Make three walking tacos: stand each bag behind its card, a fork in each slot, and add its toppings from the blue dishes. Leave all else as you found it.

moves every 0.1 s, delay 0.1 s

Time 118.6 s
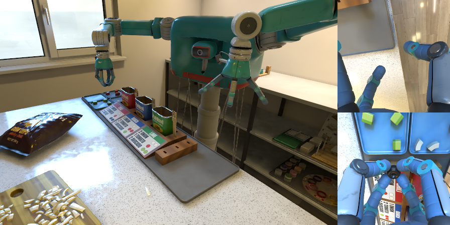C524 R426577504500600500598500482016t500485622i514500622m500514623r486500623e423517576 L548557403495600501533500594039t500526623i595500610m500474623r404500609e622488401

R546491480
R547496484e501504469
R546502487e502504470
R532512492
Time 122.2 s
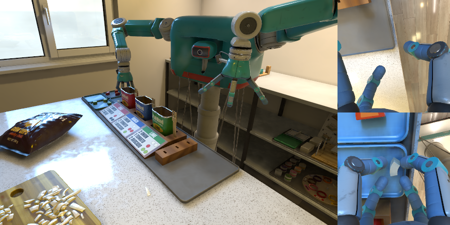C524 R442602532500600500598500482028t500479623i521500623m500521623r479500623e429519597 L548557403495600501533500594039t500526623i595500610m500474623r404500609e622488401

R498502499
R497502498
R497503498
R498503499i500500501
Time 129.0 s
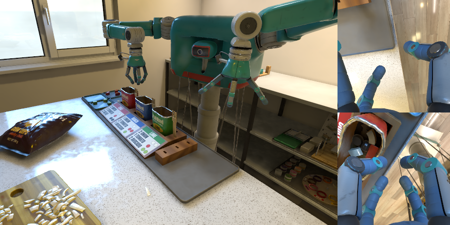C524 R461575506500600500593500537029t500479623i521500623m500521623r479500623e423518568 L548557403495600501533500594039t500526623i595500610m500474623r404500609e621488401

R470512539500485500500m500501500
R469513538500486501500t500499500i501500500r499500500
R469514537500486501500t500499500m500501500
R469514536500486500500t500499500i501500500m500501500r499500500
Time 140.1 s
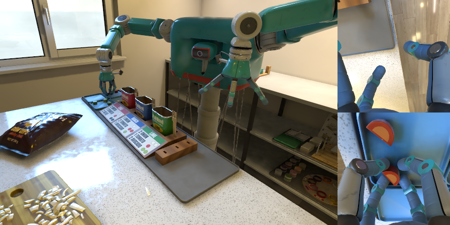C524 R414604545500600500482500402022t500482623i516500622m500518623r484500623e433515605 L548557403495600501533500594039t500526623i595500610m500474623r404500609e622489401

Rt500505499i496500499m500494498r504500499
hold
hold
Rm500494498
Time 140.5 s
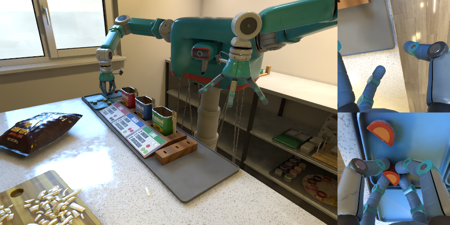C524 R414604545500600501482501402020t500483623i512500621m500517623r485500622e433515605 L548557403495600501533500594039t500526623i595500610m500474623r404500609e622489401

R500497500500499500500
R501484499500494500500
R502471495500489500500
R506468481500485500500
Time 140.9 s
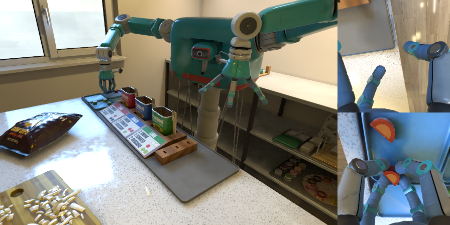C524 R414600545500600501488501401020t500483623i512500621m500517623r485500622e434514606 L548557403495600501533500594039t500526623i595500610m500474623r404500609e622489401

R511472466500482500500
R513477457500481500500e486509473
R514481454500481500500
R515483453499482500500
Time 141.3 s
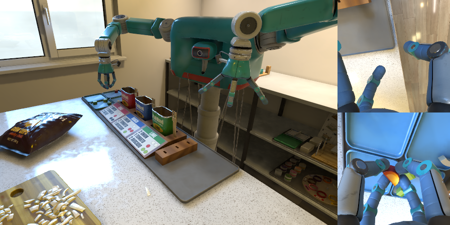C524 R419589529500600500514500401020t500483623i512500621m500517623r485500622e430514600 L548557403495600501533500594039t500526623i595500610m500474623r404500609e622488401

R516484453499482500500
R517484454500482501500
R519484454500481501500
R523486455500481500500
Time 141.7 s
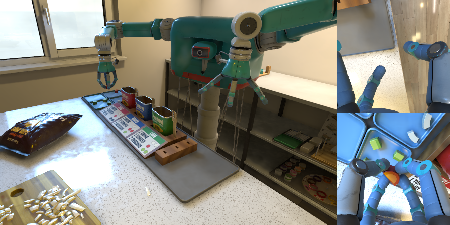C524 R426582508500600500541500409020t500483623i512500621m500517623r485500622e425520583 L548557403495600501533500594039t500526623i595500610m500474623r404500609e622488401

R525487456500482500500
R527489458499482500500
R528490459499481500500t500505498m501494497r502499499e503501454
R529490459500481500500e506499452
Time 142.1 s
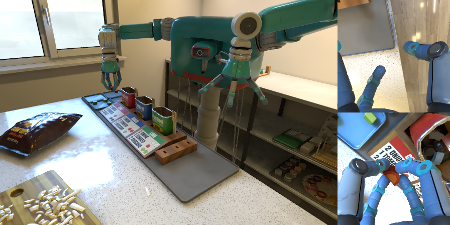C524 R436578489500600500565500424020t500483623i512500621m500517623r485500622e423523563 L548557403495600501533500594039t500526623i595500610m500474623r404500609e622488401

R530490459500482500500e509500453
R533491462499482500500e512501455
R536492466499482500500e514499458
R541493472500482500500
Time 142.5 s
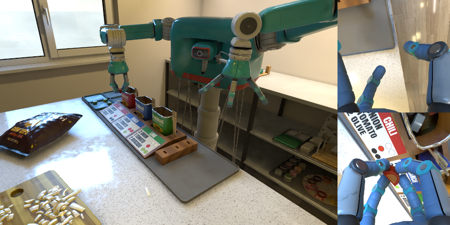C524 R450574471500600500584500445020t500484623i512500621m500517623r485500622e427523542 L548557403495600501533500594039t500526623i595500610m500474623r404500609e622488401

R545495478500482500500
R549499485499481500500
R547503490499482500500
R532511495500486500500
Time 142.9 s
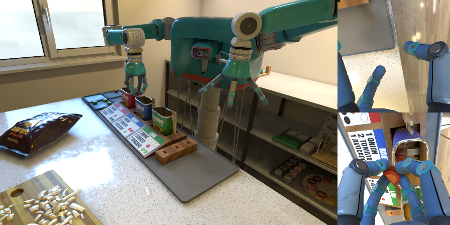C524 R470573462500600500596500471020t500484623i512500621m500517623r485500622e434523526 L548557403495600501533500594039t500526623i595500610m500474623r404500609e622488401

R517518498500491500500
R506514500
R501504500500499500500
hold
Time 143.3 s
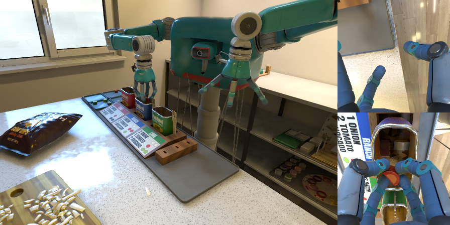C524 R476579460500600500598500482020t500484623i512500621m500517623r485500622e437527521 L548557403495600501533500594039t500526623i595500610m500474623r404500609e622488401

hold
R501499501t500504498m501495498
Rt500501500m500498500r501500500
Rt500499500i501500500m500501500r499500500
Rt500498500i502500500m500502500r498500500
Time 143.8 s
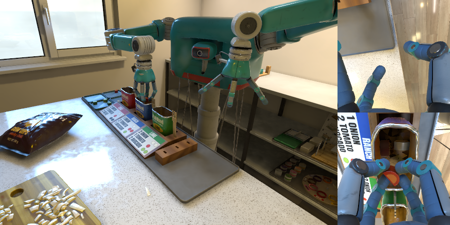C524 R476579460500600500598500482021t500483623i512500621m500517623r485500622e437527521 L548557403495600501533500594039t500526623i595500610m500474623r404500609e622488401

Rt500497500i504500501m500503500r496500500
Ri504500501
Rt500498500
Ri504500501r498500500
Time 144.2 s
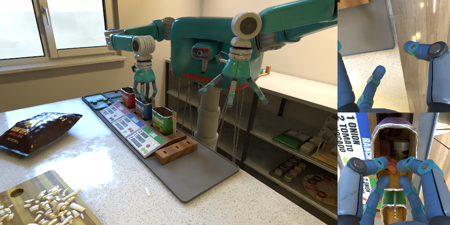C524 R476579460500600500598500482026t500480623i515500621m500520623r482500623e437527521 L548557403495600501533500594039t500526623i595500610m500474623r404500609e622488401

R499496501i504500501
R494487502i504500501
R487478503
R472482507i502500501
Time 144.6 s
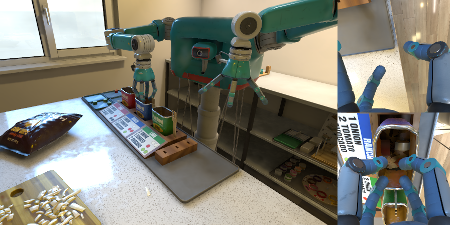C524 R475577461500600500598500482028t500480623i519500622m500521624r480500623e437526522 L548557403495600501533500594039t500526623i595500610m500474623r404500609e622488401

R458491511
R452498516
R454499521
R459499528
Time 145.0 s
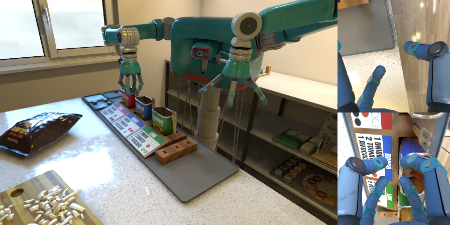C524 R459573465500600500598500482028t500480623i520500623m500521624r480500623e431523532 L548557403495600501533500594039t500526623i595500610m500474623r404500609e622488401

R464498535i499500500m500499500e485494542
R467498539e487493545
R470500541e490496546
R472503541e493496547
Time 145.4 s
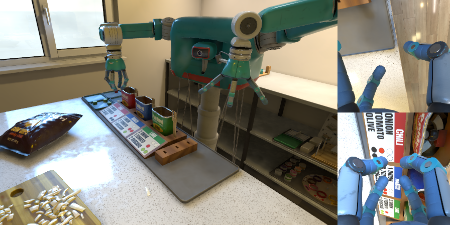C524 R442573479500600500598500482027t500480623i520500623m500520624r480500623e425521550 L548557403495600501533500594039t500526623i595500610m500474623r404500609e622488401

R472506542500500500500t500501500r501500501
R473511541
R474517539r501500500
R476522537
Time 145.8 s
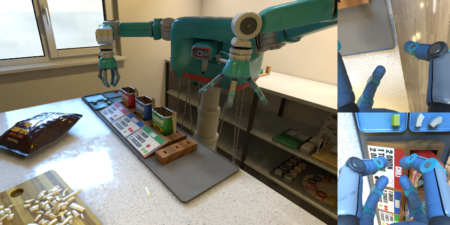C524 R430576498500600500598499482026t500480623i520500623m500520623r480500623e423520570 L548557403495600501533500594039t500526623i595500610m500474623r404500609e622488401

R478525534
R481524529
R485520523
R493510512
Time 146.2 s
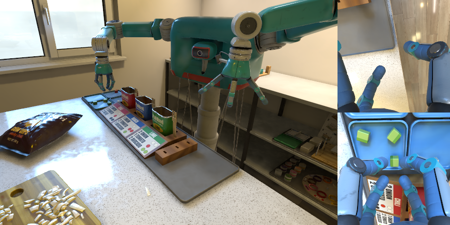C524 R420587512500600500598500482026t500480623i520500623m500520623r481500623e425521584 L548557403495600501533500594039t500526623i595500610m500474623r404500609e622488401

R498502504
hold
hold
R500511502
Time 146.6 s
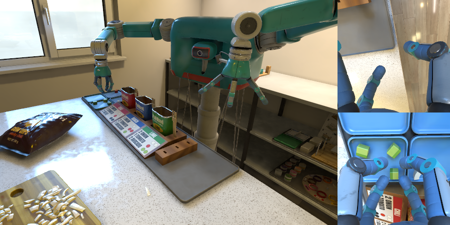C524 R418590516500600500598500482026t500480623i520500623m500520623r481500623e425521586 L548557403495600501533500594039t500526623i595500610m500474623r404500609e622488401

R499522503
R498526503
R498524503
R500519502
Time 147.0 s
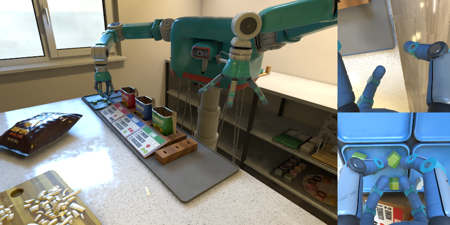C524 R417598517500600500598500482026t500480623i520500623m500520623r481500623e426525586 L548557403495600501533500594039t500526623i595500610m500474623r404500609e622488401

R501513501
R501506500
hold
hold
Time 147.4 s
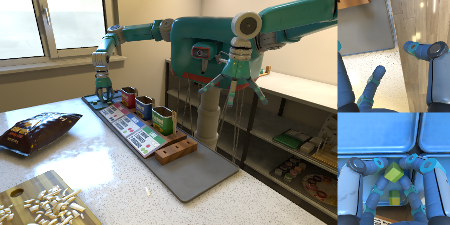C524 R417604517500600500598500482026t500481623i519500623m500520623r481500623e426528585 L548557403495600501533500594039t500526623i595500610m500474623r404500609e622488401

Rt500505500i496500500m500495500r504500500
Ri495500500m500494500
Rt500505500i495500500r504500500
Rt500501499i499500499m500498499r501500499
Rt500504498i494500497m500494497r506500497
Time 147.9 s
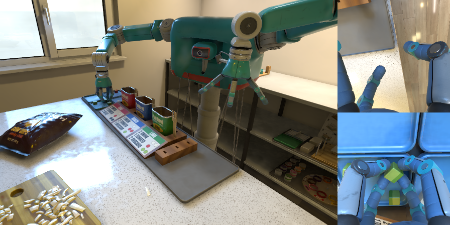C524 R417604517500600500598500482017t500485623i516500623m500515624r484500623e426528585 L548557403495600501533500594039t500526623i595500610m500474623r404500609e622488401

Rt500505498i493500497m500493497
Rm500494497
hold
hold
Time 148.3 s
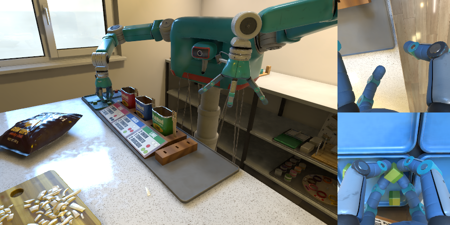C524 R417604517500600500598500482014t500486623i515500623m500514623r485500622e426528585 L548557403495600501533500594039t500526623i595500610m500474623r404500609e622488401

R501482499
R504466496
R512460484e497484492
R521461473e495490480
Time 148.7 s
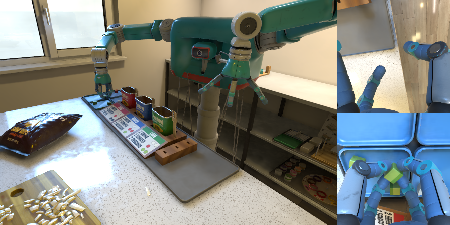C524 R418598516500600500598500482014t500486623i515500623m500514622r485500622e425525586 L548557403495600501533500594039t500526623i595500610m500474623r404500609e622488401

R526465465e494493470
R528470461500500500500e495498464
R529472459
R530475459
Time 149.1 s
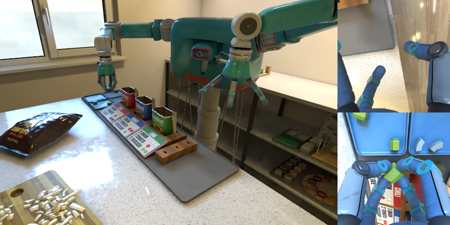C524 R428583501500600500598500482014t500486623i515500623m500514622r485500622e423522574 L548557403496600501533500594039t500526623i595500610m500474623r404500609e622489401

R531480458
R531483457
R534485458
R538488461
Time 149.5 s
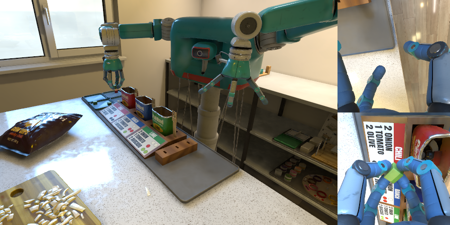C524 R441574482500600500598500482014t500486623i515500623m500514622r485500622e424522553 L548557403495600501533500594039t500526623i595500610m500474623r404500609e622489401

R544491468
R548494475
R551501482e516502466
R549510489e515505472
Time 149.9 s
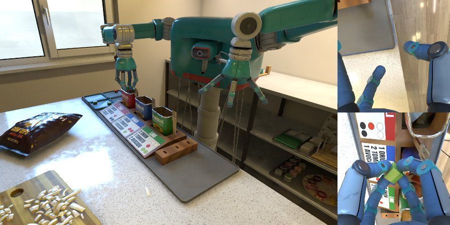C524 R459570467500600500598500482014t500486623i515500623m500514622r485500622e430522533 L548557403495600501533500594039t500526623i595500610m500474623r404500609e622488401

R532520495
R515525498
R504517500m500496498
hold
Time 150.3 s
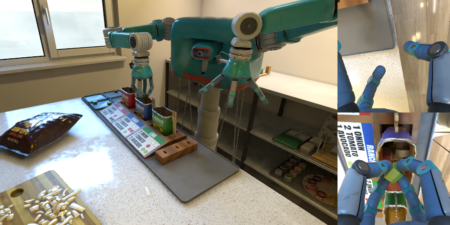C524 R474578464500600500598500482014t500486623i515500623m500514622r485500622e435526525 L548557403495600501533500594039t500526623i595500610m500474623r404500609e622489401

hold
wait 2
R500499501
R500499501
hold
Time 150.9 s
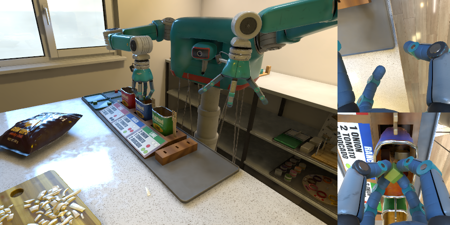C524 R474580464500600500598500482014t500486623i514500623m500514622r485500622e435527525 L548557403495600501533500594039t500526623i595500610m500474623r404500609e622489401

hold
R500498501t500502499i497500499m500498499r502500499
Rt500501500i499500500m500499500r501500500
Rt500498500i502500500m500502500r498500500
R501499501t500497500i503500500m500503500r497500500
Rt500497500i503500500m500503500r497500500
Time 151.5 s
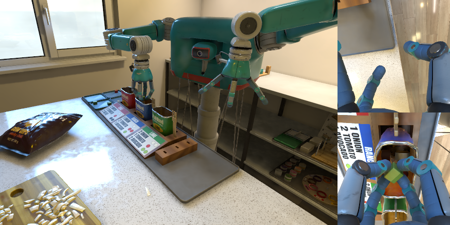C524 R473580464500600500598500482016t500486623i515500623m500515623r484500623e435527525 L548557403495600501533500594039t500526623i595500610m500474623r404500609e622489401

Rt500498500i502500500m500502500
Rt500498500m500502500r499500500
Rt500498500i501500500
R500492502500504500500
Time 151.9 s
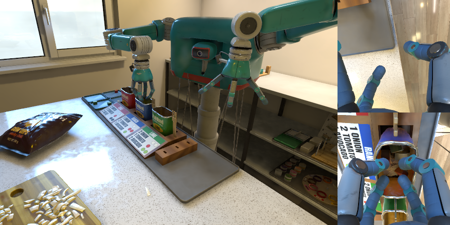C524 R474580464500600500598500482022t500483623i518500623m500518623r481500622e435527525 L548557403495600501533500594039t500526623i595500610m500474623r404500609e622489401

R499480503500511499500r500500501
R495475508499516498500
R489477517499518498500
R484484525500519498500i501500500m500501500r499500500
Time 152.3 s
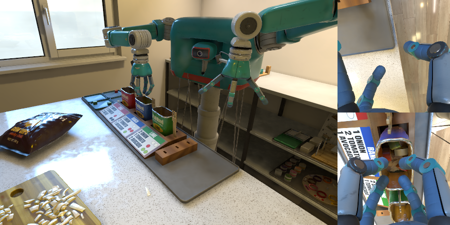C524 R473574465501600499595498468024t500481623i519500623m500518623r481500623e433524527 L548557403495600501533500594039t500526623i595500610m500474623r404500609e622489401

R482492529500520498500
R481496531500519498500
R481498531500519498500
R480498531500519498500t500499500i501500500m500501500
